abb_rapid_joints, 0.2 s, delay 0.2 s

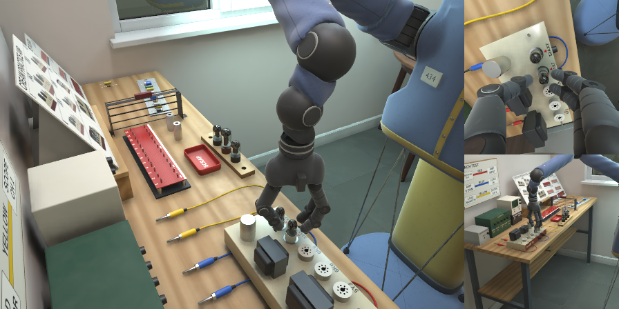R joints 118 7 -113 96 -67 26 19, 725 124 108, -3 2 -100, -94 33 3, 32, tips 0 -27 177, 15 27 178, -15 27 178. Torso joints 586. Base. Camera 1053 538 632, -35 -75 -57, -90 43 -1
MoveAbsJ [117.6,7.3,-112.7,96.5,-67.1,26.3,18.6], vmax, fine, tool0;
g_MoveTo 32.0;
Set_thumb [0.0,-27.5,176.6];
Set_index [15.2,27.2,178.4];
Set_middle [-15.2,26.8,177.6];
Set_torso [585.8];
Set_base [0.0,0.0,0.0];

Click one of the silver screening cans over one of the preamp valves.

MoveAbsJ [120.7,13.2,-111.7,101.6,-67.5,24.2,23.2], vmax, fine, tool0;
g_MoveTo 42.2;
Set_thumb [0.0,-33.4,176.5];
Set_index [15.2,31.6,178.2];
Set_middle [-15.2,31.7,177.6];
Set_torso [584.4];
Set_base [0.0,-0.1,0.0];
